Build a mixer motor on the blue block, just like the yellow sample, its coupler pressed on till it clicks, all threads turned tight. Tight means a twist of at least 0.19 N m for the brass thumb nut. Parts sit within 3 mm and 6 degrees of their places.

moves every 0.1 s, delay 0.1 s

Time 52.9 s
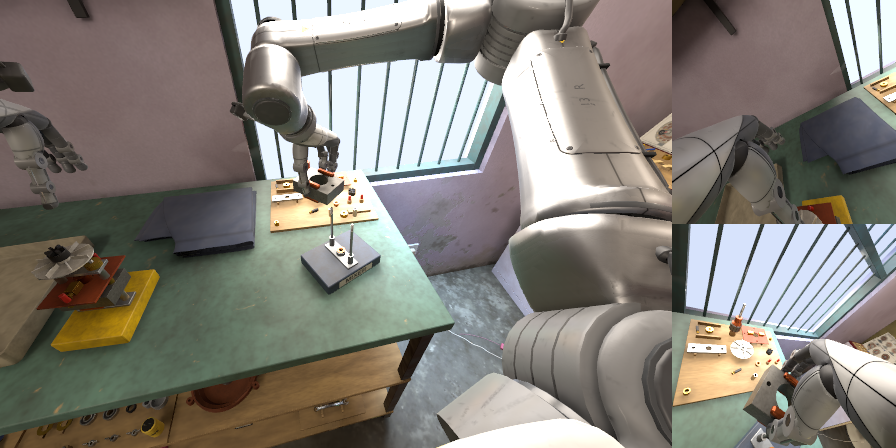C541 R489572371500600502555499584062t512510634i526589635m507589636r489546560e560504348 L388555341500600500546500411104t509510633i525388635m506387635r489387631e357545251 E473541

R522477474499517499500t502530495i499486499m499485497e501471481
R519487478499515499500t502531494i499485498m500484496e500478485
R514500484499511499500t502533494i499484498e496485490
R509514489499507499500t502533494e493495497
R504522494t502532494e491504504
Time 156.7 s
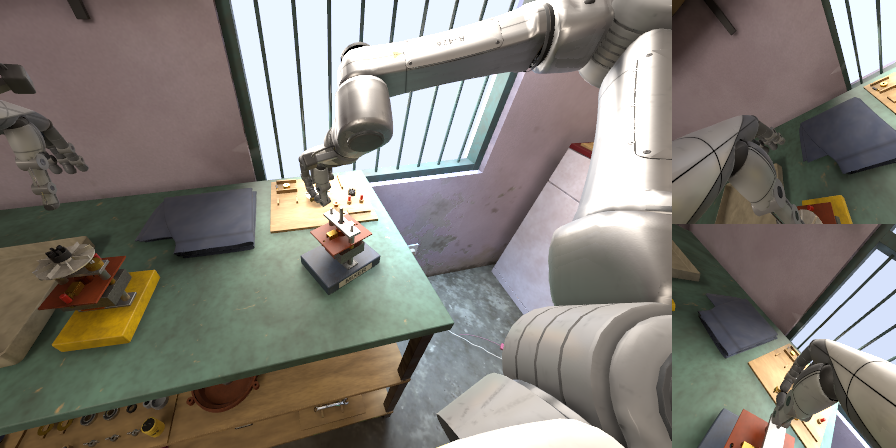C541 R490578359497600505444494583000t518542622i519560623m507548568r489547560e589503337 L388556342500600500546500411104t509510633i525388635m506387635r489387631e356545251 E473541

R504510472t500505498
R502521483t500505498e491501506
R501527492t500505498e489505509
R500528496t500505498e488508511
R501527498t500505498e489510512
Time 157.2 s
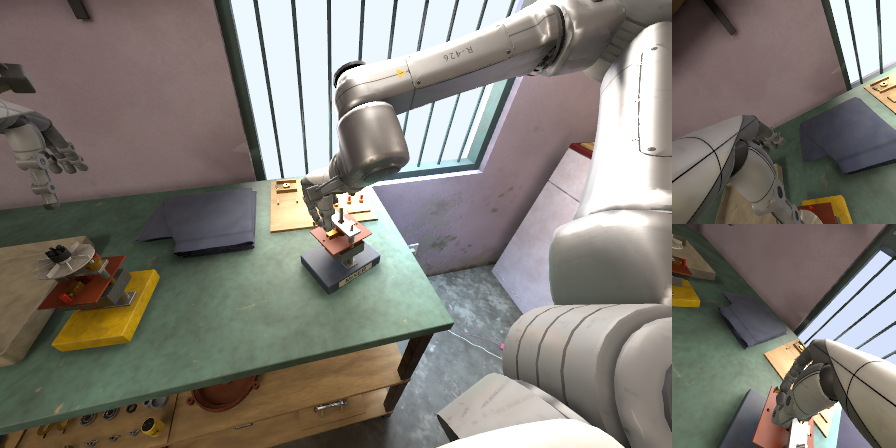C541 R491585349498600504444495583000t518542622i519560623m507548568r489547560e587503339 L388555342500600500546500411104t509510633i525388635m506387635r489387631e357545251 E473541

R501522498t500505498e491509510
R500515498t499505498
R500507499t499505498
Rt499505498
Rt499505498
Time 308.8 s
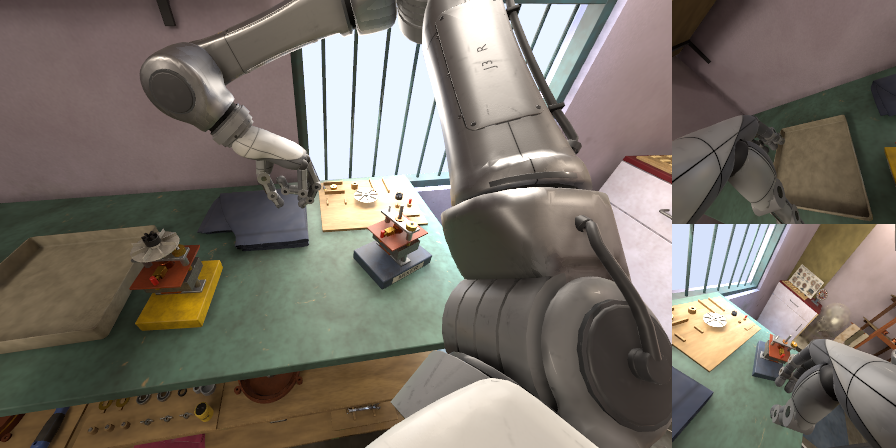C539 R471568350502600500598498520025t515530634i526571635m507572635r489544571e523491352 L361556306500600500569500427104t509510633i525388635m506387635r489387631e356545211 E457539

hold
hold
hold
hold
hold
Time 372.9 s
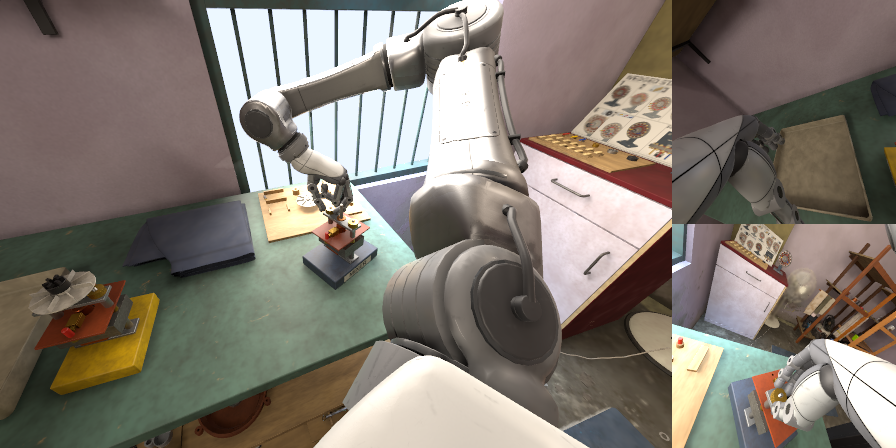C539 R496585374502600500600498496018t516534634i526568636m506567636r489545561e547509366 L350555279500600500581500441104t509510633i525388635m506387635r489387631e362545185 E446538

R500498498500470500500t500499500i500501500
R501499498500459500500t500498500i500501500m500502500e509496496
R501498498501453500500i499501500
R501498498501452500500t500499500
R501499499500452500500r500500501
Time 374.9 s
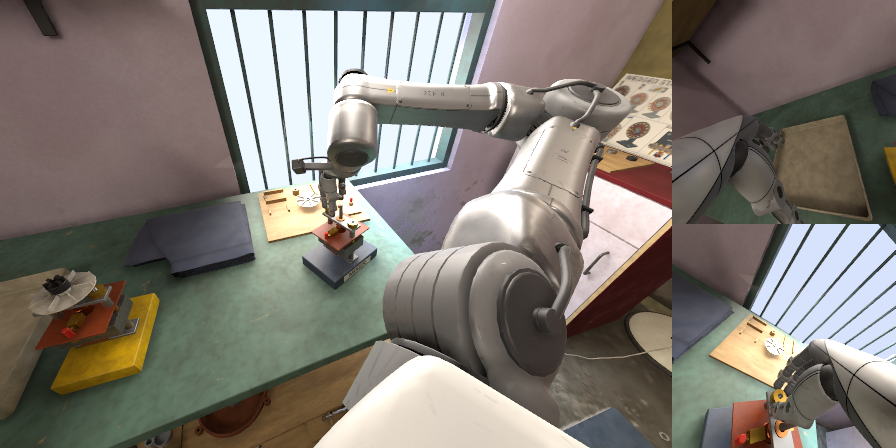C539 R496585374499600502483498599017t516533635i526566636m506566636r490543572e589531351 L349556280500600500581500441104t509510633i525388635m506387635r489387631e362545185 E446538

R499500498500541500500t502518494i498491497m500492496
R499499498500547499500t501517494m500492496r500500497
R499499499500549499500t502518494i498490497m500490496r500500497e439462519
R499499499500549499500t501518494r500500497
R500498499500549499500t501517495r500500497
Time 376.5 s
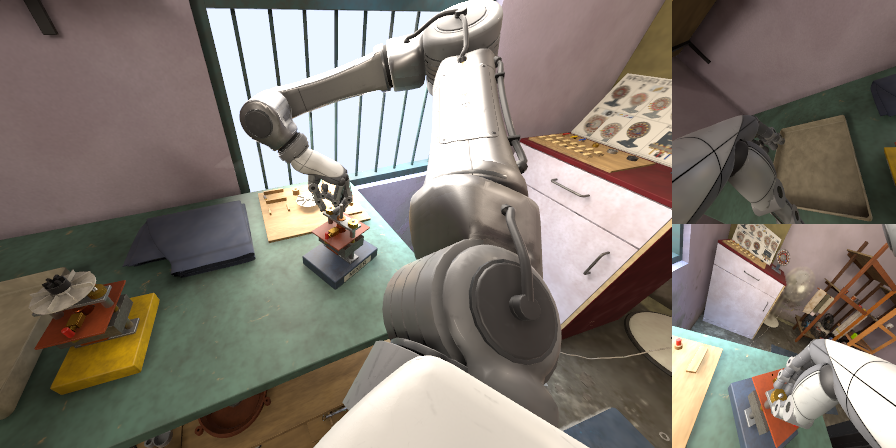C539 R496585374502600500600498491015t516535635i527566636m507566636r489546560e547510366 L350555280500600500581500441104t509510633i525388635m506387635r489387631e362545185 E446538

R500498498500492500500
R500498498500483500500t500499500i499501500m500501500e498494498
R500498498500470500500
R500498498500459500500t500497500i499502500m500503500
R501499498500453500500t499496500i500504499m500504499r500499503
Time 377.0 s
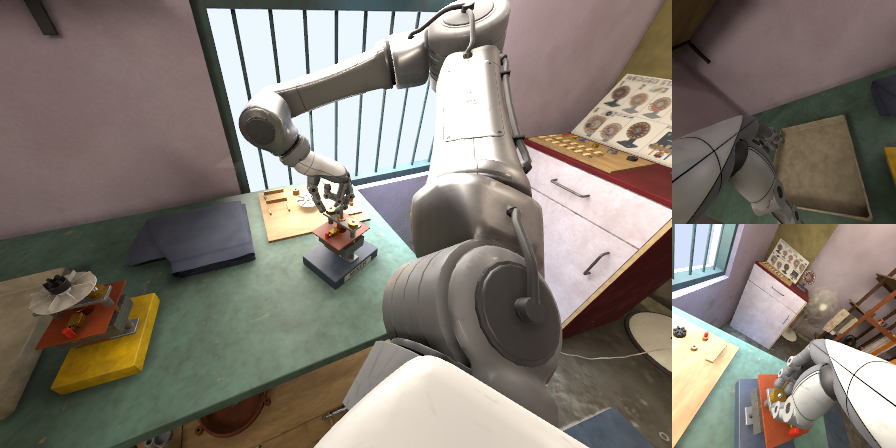C539 R496585374502600500595498532020t516533635i526569636m507569636r490545560e550508365 L350556280500600500581500441104t509510633i525388635m506387635r489387631e362545185 E446538

R501499499501452501500t500498500i500503499r500499506
R501499499501452501500i500501499m500501499r500499506e533507491
R501498498501452500500i500499500m500499500r500499506
R502498498501452500500r500499505
R502499499500452500500
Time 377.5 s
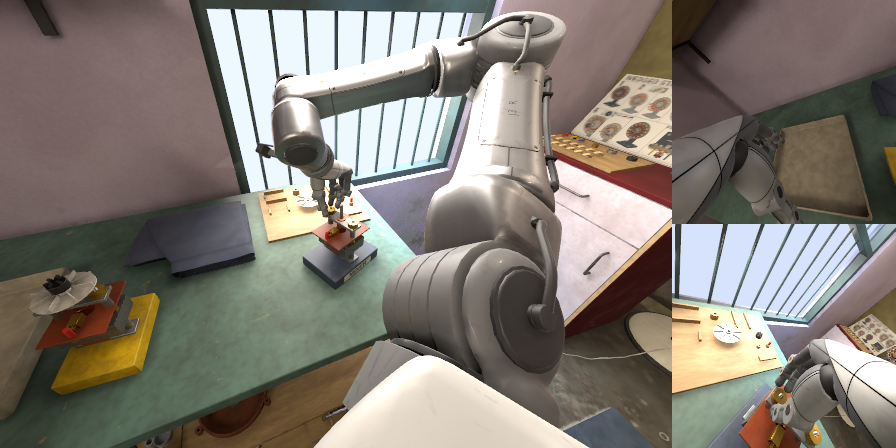C539 R496585374501600502535498594024t515530635i526571635m507571635r490543569e570516360 L350556280500600500581500441104t509510633i525388635m506387635r489387631e362545185 E446538

R502499499500452501500
R502499499501455501500r499500501
R502499500501471501500e531533482
hold
R499499499
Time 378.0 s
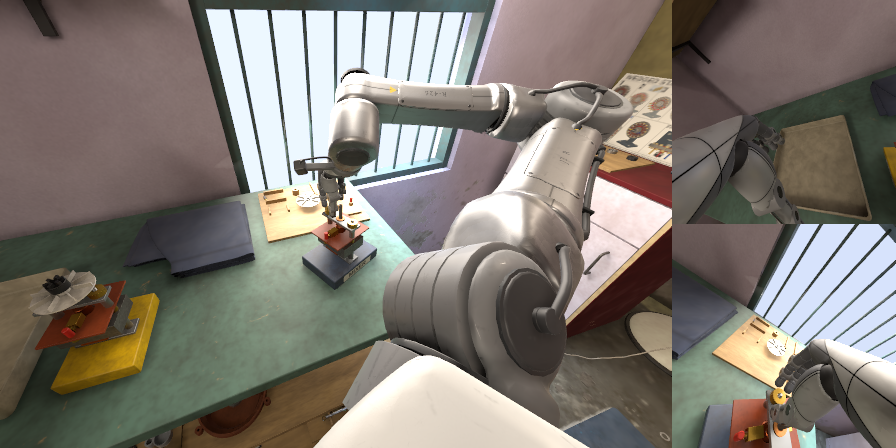C539 R496585374500600502475498597024t515530635i526571636m507571635r489543571e589533351 L349555280500600500581500441104t509510633i525388635m506387635r489387631e361545185 E446538

R500499499500500501500
hold
hold
R500500498500501500500t501503500i500498500m500498500
R500501498t501506500i500495500m500495500
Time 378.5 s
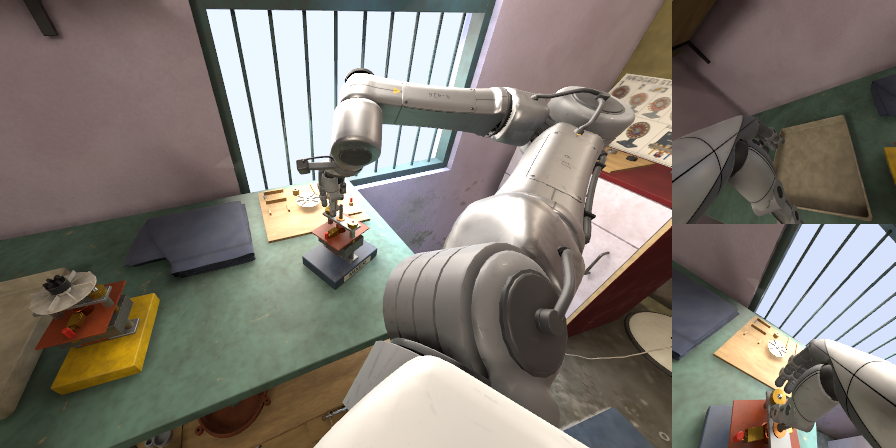C539 R496585374499600502475498597023t515531635i526570636m507570635r489543571e590533350 L349555280500600500581500441104t509510633i525388635m506387635r489387631e361545185 E446538

R500501498500501500500t501506500i500495500m500495500
R500500498500502500500t500501500i500494500m500495500
R500499499500503500500t501508498i499496499m500497499
R500499499500505500500t502522492i498490496m499490495r500501498
R500499498500511500500t504535485i497485494m499485492r500500497
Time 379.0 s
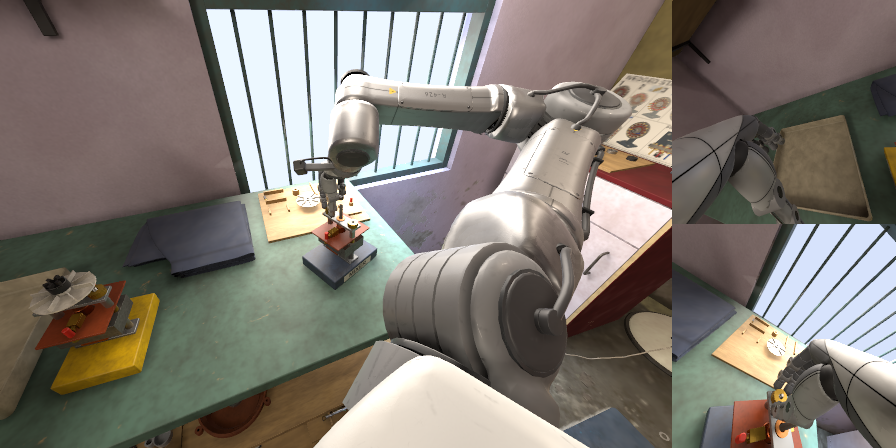C539 R496586374499600502479498598016t516534635i526566636m507567636r489543571e589532351 L349556280500600500581500441104t509510633i525388635m506387635r489387631e362545185 E446538

R500499498500518500500t505537483i497483493m499483492r500500497
R500499499500521500500t504536483m499483492r500500497
R500499499500522500500t504535484i497483493r500500497
R500499499500522499500t504535484r500500497
R500499499500522499500t504535484r500501497
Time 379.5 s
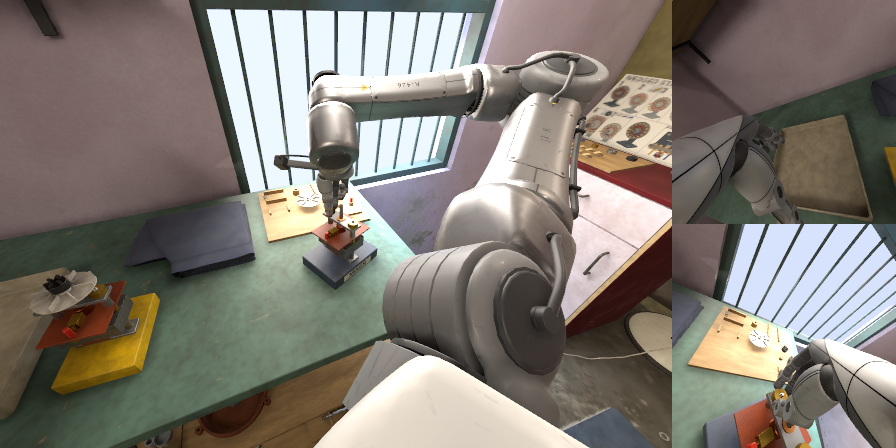C539 R496586374499600502512498599013t516537634i526565635m506566635r489544566e580523356 L349556280500600500581500441104t509510633i525388635m506387635r489387631e362545185 E446538

R500499499500522500500t504535484r500501497
R500499499500522500500t504535484r500501497
R500499499500522499500t504535484r500501497
R500499499500521499500t504535484e472483507
R500498499500521500500t504535484r500501499
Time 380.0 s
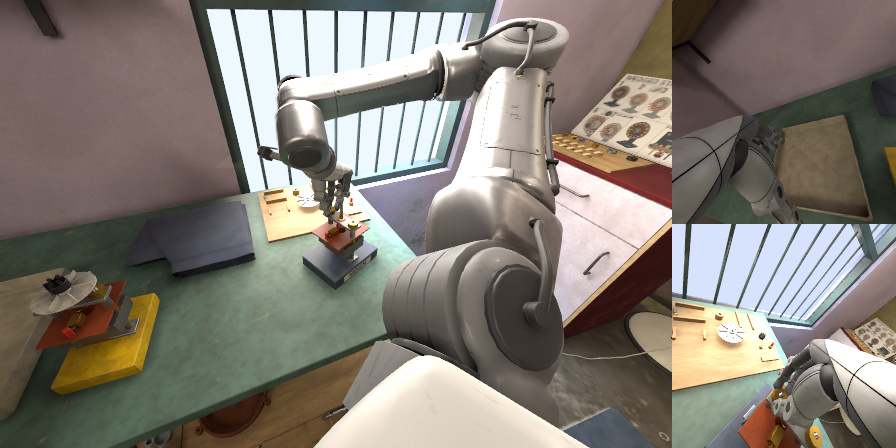C539 R496586374501600502550498586013t516536634i527565635m506566635r489545561e566514361 L349556280500600500581500441104t509510633i525388635m506387635r489387631e362545185 E446538

R500498499500522500500t504535484r500501499
R500499499500522500500t503535484i496483493
R500499499500521500500t503535484
R500499499500521500500t503535484
R500498499500522500500t503535484
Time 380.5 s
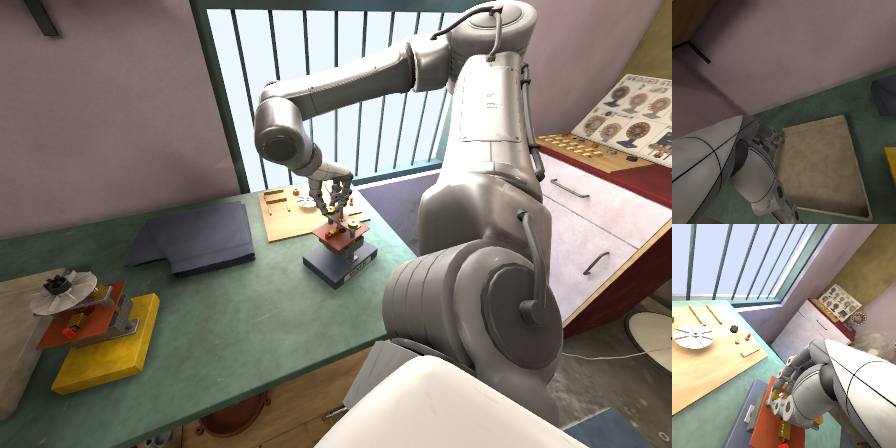C539 R495586374501600501582498557013t516537634i526565635m506566635r489546560e554509364 L350556280500600500581500441104t509510633i525388635m506387635r489387631e362545185 E446538

R501498499500522500500t503535484e483495502
R501499499500521500500t503535484
R500499499500521500500t503535484
R501499499500522500500t503535484
R501498498500522500500t503535484
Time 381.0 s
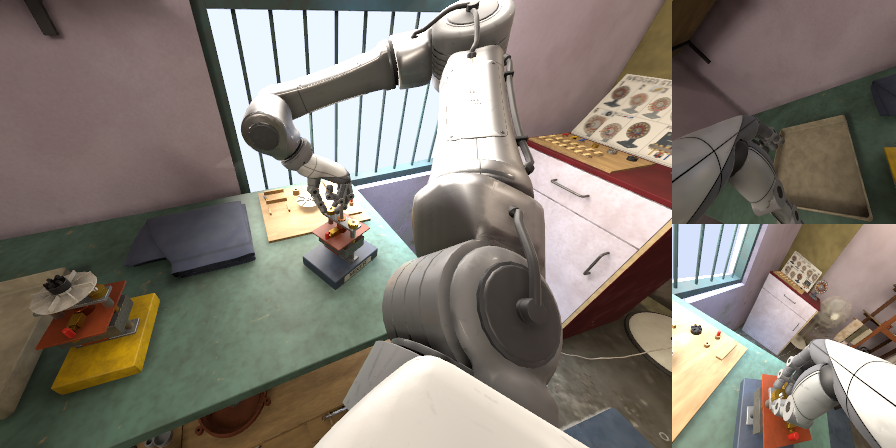C539 R495586374502600501598498520013t516536634i526565635m506566635r489546560e548508365 L350556279500600500581500441104t509510633i525388635m506387635r489387631e362545185 E446538

R500498498500520500500t503535484
R501499498500513500500t503535484
R501498498t503535484i496482493
Rt503535484
Rt503535484
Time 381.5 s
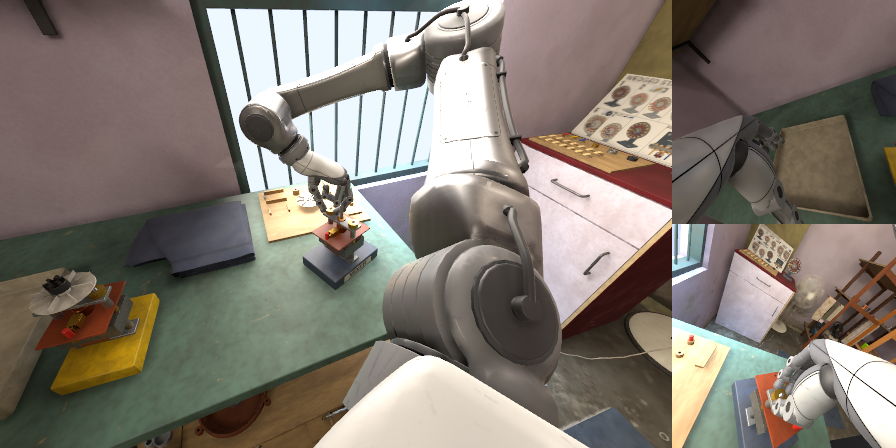C539 R496586374502600500600498501014t516536634i526566635m506566635r489546560e547509366 L350556279500600500581500441104t509510633i525388635m506387635r489387631e362545184 E446538

Rt502527489i497486495m500487494
Rt500510497i499495498m500496498
Rt500499500i501500500m499500500
Ri500501500m500501500
hold
Rt500500499i499501500m500501500
R500499499t500498500i500502500m500503500
Rt499495500i500505500m500506500r500499503
Rm500504500r500499506
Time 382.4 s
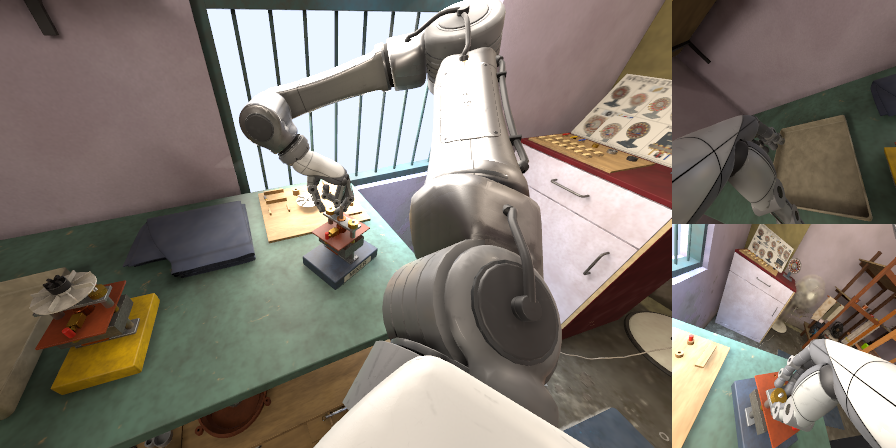C539 R495586374502600500600498501021t516533634i526569636m506569635r489546560e547509366 L350556280500600500581500441104t509510633i525388635m506387635r489387631e362545185 E446538

Rt500498500i499502500r500499506
Rm501499500r500499506
Rr500499505
Rr500499504
hold
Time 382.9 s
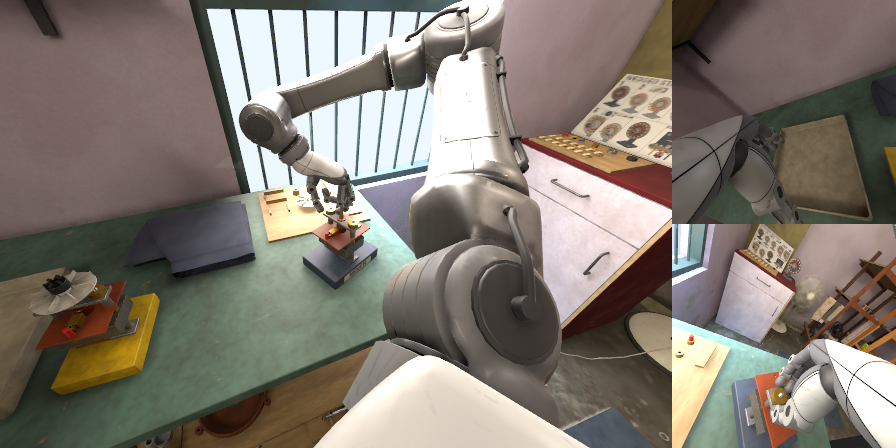C539 R495586374502600500600498501026t515530634i525572636m507572635r489544569e547509366 L350556280500600500581500441104t509510633i525388635m506387635r489387631e362545185 E446538

hold
R501498498500495500500
R501497498500488500500
R500497498500475500500
R500498498500463500500e508496496
R501498498500457500500
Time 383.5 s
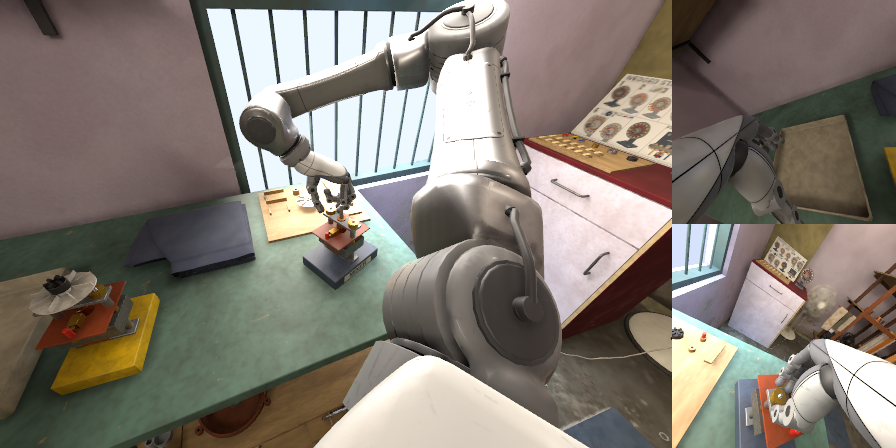C539 R496585374502600500598498520026t515530634i525572636m507572635r489544571e549509365 L350556279500600500581500441104t509510633i525388635m506387635r489387631e362545185 E446538

R501498498500456500500
R501499498501456500500
R501499499501456500500
R502499499500456500500
R502499498500459501500
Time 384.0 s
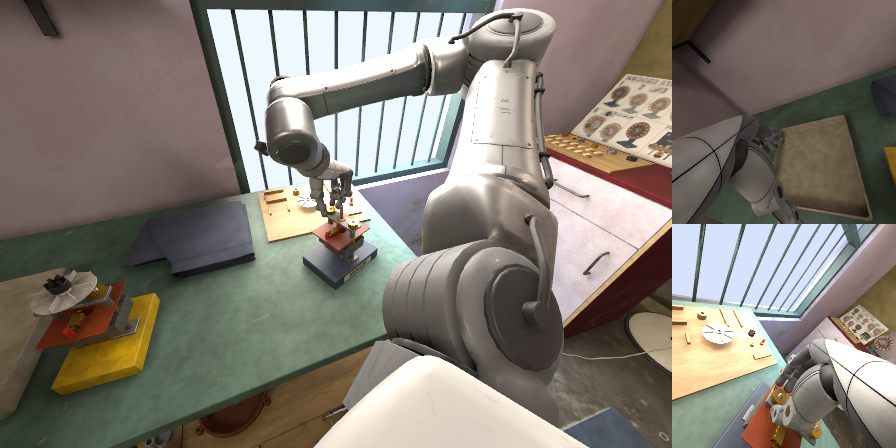C539 R496585374502600501546498589026t515530634i525572636m507572635r489544571e569515360 L350556280500600500581500441104t509510633i525388635m506387635r489387631e362545185 E446538

R501499498501474501500
hold
hold
R500499499
Rt500502500i500498500m500498500
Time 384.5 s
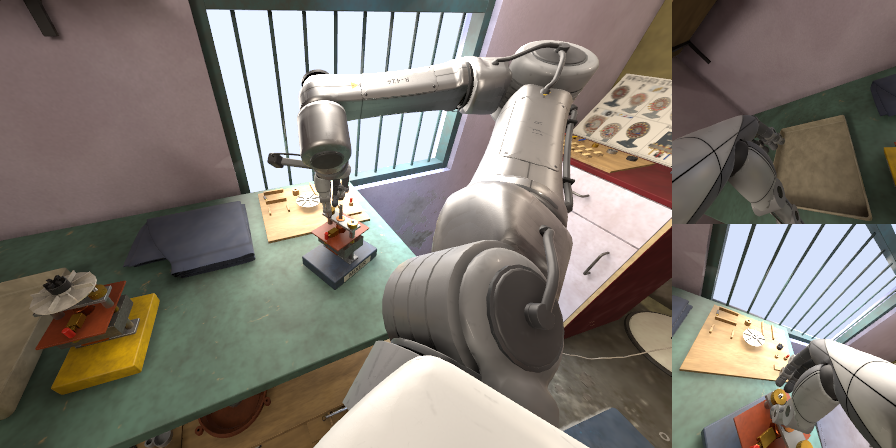C539 R495585374500600502516498599026t515530634i525572636m507572635r489544571e576520358 L349556280500600500581500441104t509510633i525388635m506387635r489387631e362545185 E446538

R502500499t501505500i500494500m500495500
R501501499
R500501499500501500500t501504500i500494500m500495500
R500500498500502500500t500501500i500498500m500499500
R500500498500503500500t501514495i499493497m499494497r500500499
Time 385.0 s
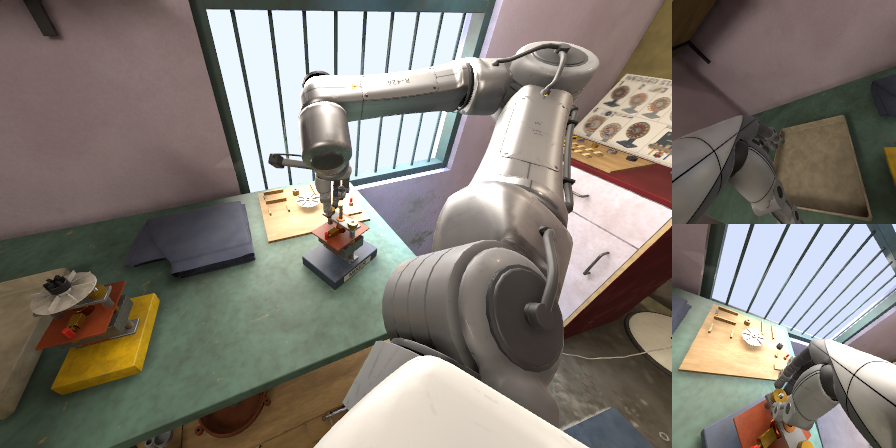C539 R496586374500600502517498598018t516533635i526567636m507567636r489544571e576520358 L349556280500600500581500441104t509510633i525388635m506387635r489387631e362545185 E446538

R500499498500505500500t503527490i498487495m499488494r500500497
R500499499500512500500t504535484i497482492m499483491
R500499499500519500500t504533485i497482493r500500497
R500499499500522500500t503530487i497484494m499485493r500500497e471481508
R500498499500523500500t503533485i497483493m499483492r500500497
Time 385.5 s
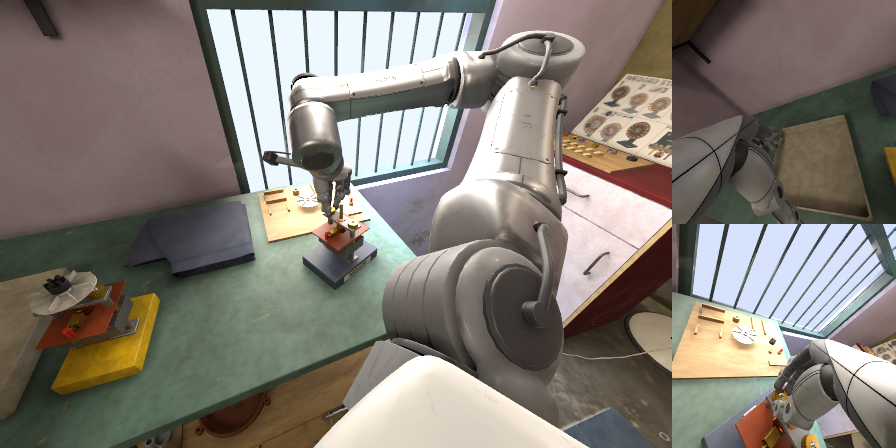C539 R496586374500600502538498593013t516536634i526565635m507566634r489544567e568515361 L349556280500600500581500441104t509510633i525388635m506387635r489387631e362545185 E446538

R500498499500523500500t503533485r500501497
R500499499500523499500t503533485i496483494r500501497
R500499499500523500500t504533485r500501497
R500498499500523500500t504533485i496484494r500501497
R500499499500523500500t504533485
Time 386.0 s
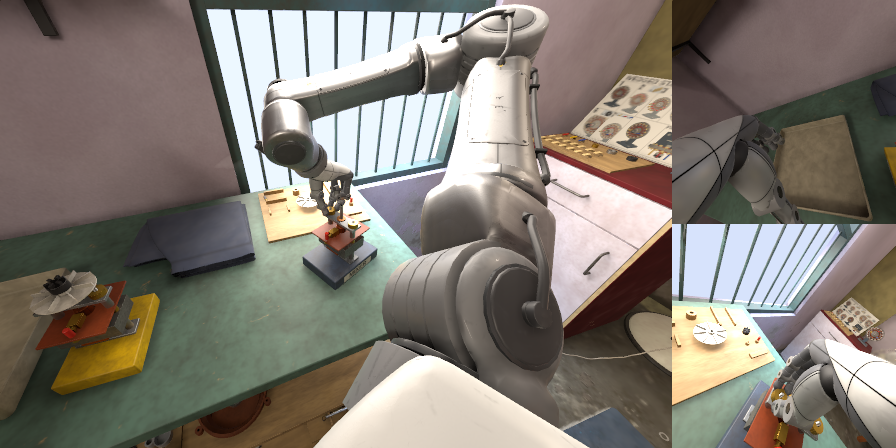C539 R496586374501600502569498572014t516536634i526565635m508567635r489545563e558510363 L349556280500600500581500441104t509510633i525388635m506387635r489387631e362545185 E446538

R500499499500523500500t504534485r500501499e480493503
R501499498500523500500t504533485r500501499
R501499498500523500500t504533485
R501499498500523500500t504533485m497481491
R501499497499521500500t504533485
